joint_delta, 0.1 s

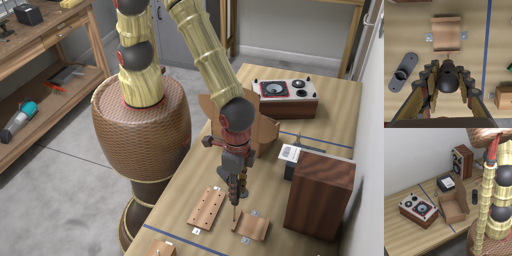R joints 32 14 30 91 0 44 -32, 508 -300 159, 0 0 -100, 1 -100 0, 29. Torso joints 286. Base. Camera 692 -876 935, -35 66 -66, 91 41 -7

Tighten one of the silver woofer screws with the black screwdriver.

R498487495507500519502492 B500500500
